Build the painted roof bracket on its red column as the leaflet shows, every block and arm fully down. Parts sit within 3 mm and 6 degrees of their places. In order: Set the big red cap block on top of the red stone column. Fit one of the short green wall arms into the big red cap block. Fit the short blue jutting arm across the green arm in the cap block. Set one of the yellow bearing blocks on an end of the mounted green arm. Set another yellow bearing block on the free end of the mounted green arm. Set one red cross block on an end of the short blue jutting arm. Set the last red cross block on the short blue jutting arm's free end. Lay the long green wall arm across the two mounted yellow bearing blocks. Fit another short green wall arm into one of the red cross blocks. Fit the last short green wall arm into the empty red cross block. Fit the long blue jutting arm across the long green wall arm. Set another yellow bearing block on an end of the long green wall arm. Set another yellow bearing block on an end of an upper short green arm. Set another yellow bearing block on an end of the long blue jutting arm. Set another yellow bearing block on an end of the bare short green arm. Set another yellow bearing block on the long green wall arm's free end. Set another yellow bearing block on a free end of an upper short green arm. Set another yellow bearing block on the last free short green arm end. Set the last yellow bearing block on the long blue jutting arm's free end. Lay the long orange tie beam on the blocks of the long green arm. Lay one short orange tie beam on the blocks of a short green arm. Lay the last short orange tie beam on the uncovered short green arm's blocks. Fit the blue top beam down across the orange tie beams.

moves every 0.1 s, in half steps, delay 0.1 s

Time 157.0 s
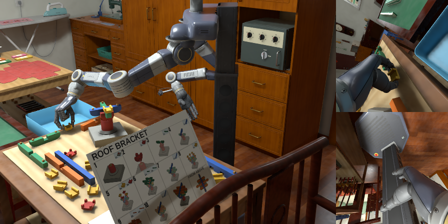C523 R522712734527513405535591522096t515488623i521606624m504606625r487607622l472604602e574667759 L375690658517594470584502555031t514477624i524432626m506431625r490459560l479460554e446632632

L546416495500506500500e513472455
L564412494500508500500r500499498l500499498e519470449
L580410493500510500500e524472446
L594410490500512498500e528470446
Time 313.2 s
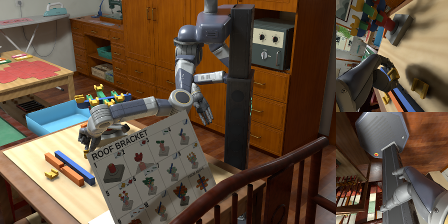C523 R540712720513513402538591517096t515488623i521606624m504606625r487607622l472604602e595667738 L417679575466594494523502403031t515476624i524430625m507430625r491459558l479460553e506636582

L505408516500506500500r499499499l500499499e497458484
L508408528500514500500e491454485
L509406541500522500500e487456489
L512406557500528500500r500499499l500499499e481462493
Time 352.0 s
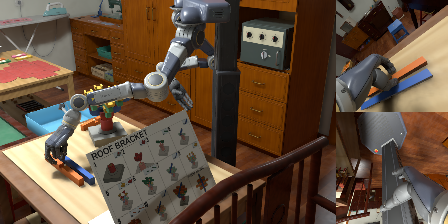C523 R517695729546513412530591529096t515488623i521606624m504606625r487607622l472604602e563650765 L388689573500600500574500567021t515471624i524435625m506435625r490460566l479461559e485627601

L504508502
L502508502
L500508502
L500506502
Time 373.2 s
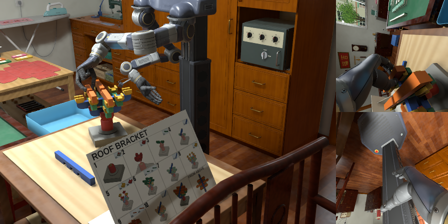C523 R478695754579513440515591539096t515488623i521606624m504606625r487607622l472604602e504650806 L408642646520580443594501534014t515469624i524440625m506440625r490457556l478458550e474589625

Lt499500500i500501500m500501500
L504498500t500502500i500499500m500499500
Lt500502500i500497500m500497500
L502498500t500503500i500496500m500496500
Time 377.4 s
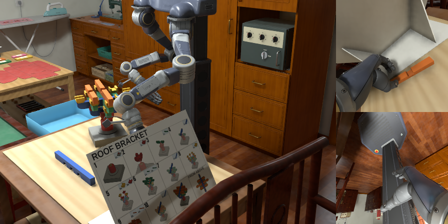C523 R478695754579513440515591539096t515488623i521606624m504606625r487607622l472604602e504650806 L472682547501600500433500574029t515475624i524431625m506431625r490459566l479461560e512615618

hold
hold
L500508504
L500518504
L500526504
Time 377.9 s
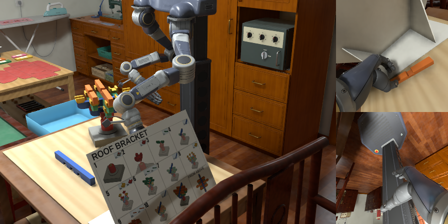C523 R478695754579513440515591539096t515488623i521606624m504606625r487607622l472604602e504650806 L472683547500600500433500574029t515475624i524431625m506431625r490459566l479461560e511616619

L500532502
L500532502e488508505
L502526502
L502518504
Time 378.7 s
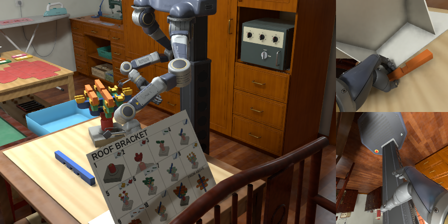C523 R478695754579513440515591539096t515488623i521606624m504606625r487607622l472604602e504650806 L472693547500600500433500574029t515475624i524431625m506431625r490459566l479461560e508619620

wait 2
Lt500496500i500504500m500505500
hold
Lt500496500i500504500m500505500
Lt500496500i500504500m500505500
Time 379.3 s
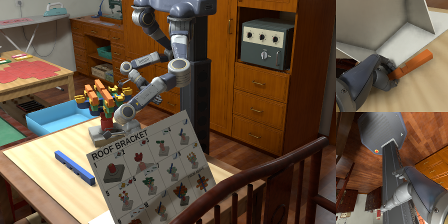C523 R478695754579513440515591539096t515488623i521606624m504606625r487607622l472604602e504650806 L472693547500600500433500574022t515472624i524435625m506436625r490459566l479461560e508619620

Lt500496500i500504500m500505500
Li500504500m500506500
Lt500501500i500502500m500500499
Lt501491497i499503499m500505497r500500499l500500499
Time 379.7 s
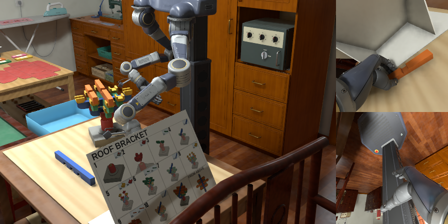C523 R478695754579513440515591539096t515488623i521606624m504606625r487607622l472604602e504650806 L472693547500600500433500574018t515471625i524438625m506439626r490459566l479461560e508619620

Lt502481493i498507497m500509495r500500497l501500497
Lt503473490i498511496m499512495
L502494504t502476491m499512495r500500497
L502486504r500500497l501500497
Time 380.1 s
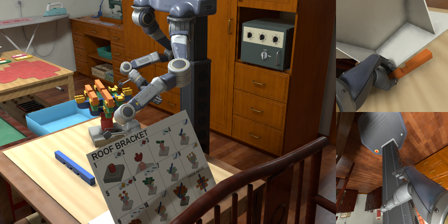C523 R478695754579513440515591539096t515488623i521606624m504606625r487607622l472604602e504650806 L472693547500600500433500574015t516468624i524438625m506439625r490459563l479461557e508619620

L502470502
L502452502m500512495r500500497
L500434504r500500497l500500498
L497418508500504502500e529464488
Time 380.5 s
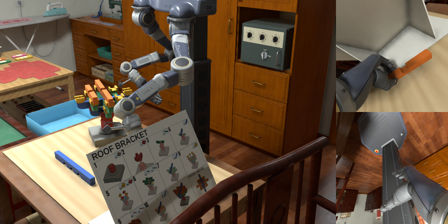C523 R478695754579513440515591539096t515488623i521606624m504606625r487607622l472604602e504650806 L472684547500600500433500574015t516468624i524438625m506439625r490460560l479461554e512615619

L495410520500512502500e541460487
L492406533500518500500r500499498l500499498e548464493
L487406545500528500500e550464495
L482406557500536500500e554460498
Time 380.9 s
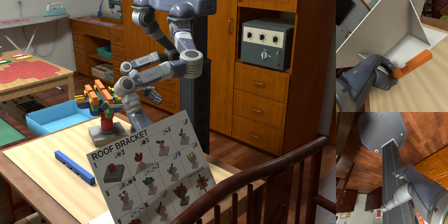C523 R478695754579513440515591539096t515488623i521606624m504606625r487607622l472604602e504650806 L470664553500600500444500583015t516468624i524438625m507439625r490459557l479460552e522607617

L477406574502546500500r499499499l500499499e556460502
L472406588502554500500e555464506
L467408600500562500500e555466510
L463410611500570500500t501477492r500498499l500499500e547466511
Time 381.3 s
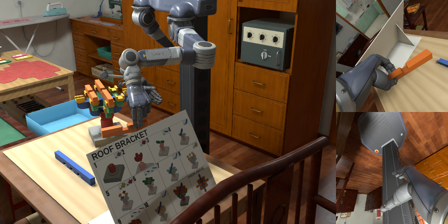C523 R478695754579513440515591539096t515488623i521606624m504606625r487607622l472604602e504650806 L464644571500600499480501598015t516468624i524438625m507439625r490458556l478459551e535599618

L460422617502574500500e541470511
L460436619502576500500e535480512
L460454619502576502500e529492512
Re500500500 L458474619502576502500e519504509
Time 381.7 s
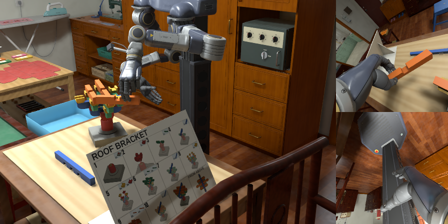C523 R478695754579513440515591539096t515488623i521606624m504606625r487607622l472604602e504649806 L456630597501600499535500594015t515468624i524438625m507439625r490457556l478458551e542594621

L460488615502574502500e510510505
L461494611502570502500e502512502
L465494599502562502500
L470498586502554502500
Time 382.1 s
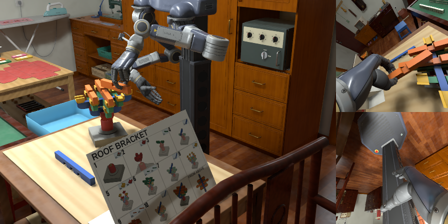C523 R478695754579513440515591539096t515488623i521606624m504606625r487607622l472604602e504650806 L448629620500600500576500564015t515468624i524438625m507439625r490457556l478458551e543596621

L473498572502546502500
L480498557500536500500
L485500545500528500500
L490502531502518502500e494502498
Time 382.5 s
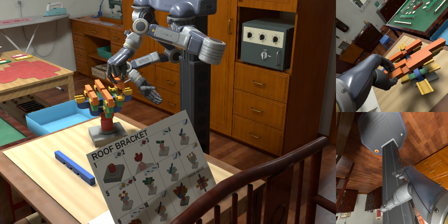C523 R478695754579513440515591539096t515488623i521606624m504606625r487607622l472604602e504650806 L443629631500600499591500542015t515468624i524438625m507439625r490457556l478458551e540598620

L495508518502510502500
L499516508
L500522504
L502526502
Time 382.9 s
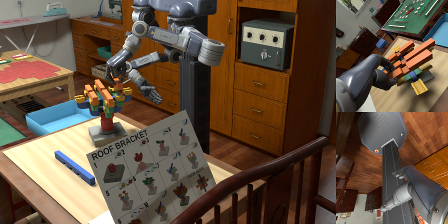C523 R478695754579513440515591539096t515488623i521606624m504606625r487607622l472604602e504650806 L442632635500600500593500536015t515468624i524438625m507439625r490457556l478458551e539599620

L502522502
L500514502
L500506502
hold
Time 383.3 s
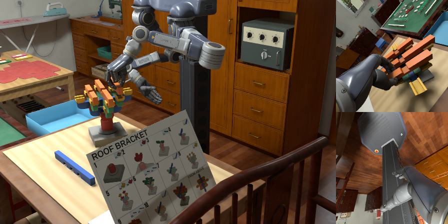C523 R478695754579513440515591539096t515488623i521606624m504606625r487607622l472604602e504650806 L442636634500600500593500536015t515468624i524438625m507439625r490457556l478458551e540602621

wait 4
L504500502
hold
hold
hold
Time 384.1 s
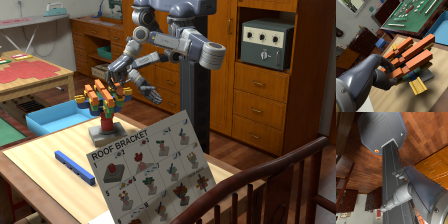C523 R478695754579513440515591539096t515488623i521606624m504606625r487607622l472604602e504650806 L443637634500600500593500536015t515468624i524438625m507439625r490457556l478458551e541603621

L500502504500502502500
L502506504500502504500
L502506502500502504500
L502504502
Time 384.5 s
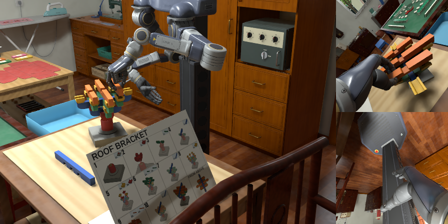C523 R478695754579513440515591539096t515488623i521606624m504606625r487607622l472604602e504650806 L443638634498600501594502535015t515468624i524438625m507439625r490457556l478458551e542605622

L502508502502500502500
L500514504
L500514502
L502512502
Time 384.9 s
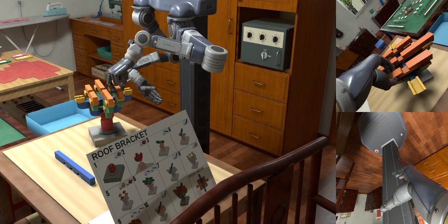C523 R478695754579513440515591539096t515488623i521606624m504606625r487607622l472604602e504650806 L443640635497600502594502535015t515468624i524438625m507439625r490457556l478458551e543607623

L502506502
L500502504
hold
hold
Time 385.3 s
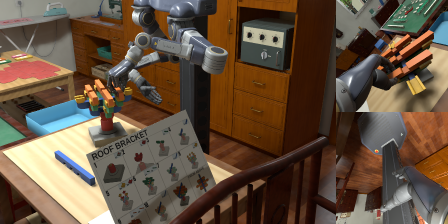C523 R478695754579513440515591539096t515488623i521606624m504606625r487607622l472604602e504650806 L443642635497600502594502535015t515468624i524438625m507439625r490457556l478458551e543608623

L502498502
hold
Lt501483494i499509497m499509496
Lt500494498i500503499m500503499
Lt500501500i500499500m500499500
Lt500502500i500498500m500498500
Lt500503500i500497500m500497500
Lt500504500i500496500m500496500
Lt500505500i500495500m500494500r500502504l500502504
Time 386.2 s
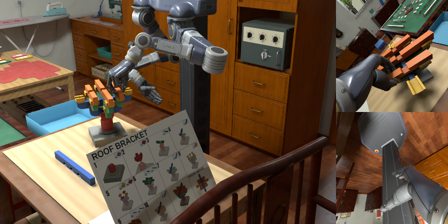C523 R478695754579513440515591539096t515488623i521606624m504606625r487607622l472604602e504650806 L443642635497600502594502535021t515471624i524436625m506436625r490457556l478458551e544608623

Lt500503500m500496500r500501503l500501503
Lr500502507l501502506
Lr500501504l501500503
L500498502r500500504l500500503
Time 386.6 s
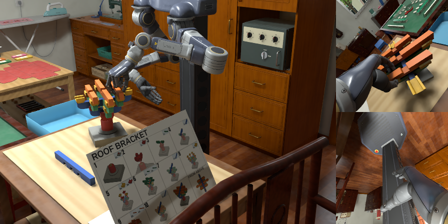C523 R478695754579513440515591539096t515488623i521606624m504606625r487607622l472604602e504650806 L443642635497600502594502535029t515475624i524431625m506431625r490459561l478460556e544608623

L500492502r500500502l500500502
L500484502r500500502
L498472496e495476492
L493460488498498500500r500500502l501500501
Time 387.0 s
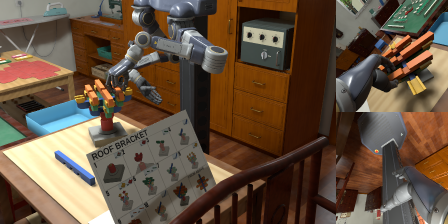C523 R478695754579513440515591539096t515488623i521606624m504606625r487607622l472604602e504650806 L443639634497600502594502535029t515475624i524431625m506431625r490459564l478460558e543606623

L486452475498496500500r500501501
L479450463500494500500r500501501
L470458446500492498500r500501501
L461472432500488498500e461474483
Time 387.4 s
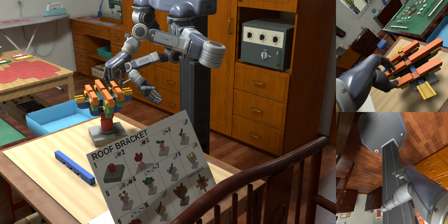C523 R478695754579513440515591539096t515488623i521606624m504606625r487607622l472604602e504650806 L439629627497600501592502538029t515475624i524431625m506431625r490460566l479460559e537599619

L454484417500486500500e457480485
L449494403498484500500e451486485
Re500498500 L443502392498482500500e441490486
L438508386498482500500l500501501e435496488
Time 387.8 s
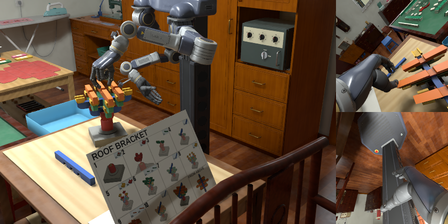C523 R478695754579513440515591539096t515488623i521606624m504606625r487607622l472604602e504650806 L428627607498600501588501548029t515475624i524431625m506431625r490460566l479460559e526596616

L440524388498482498500e427498491
L443544394498482498500e425508495
L449562403498484500500e432522501
L458576417498486500500e438532506
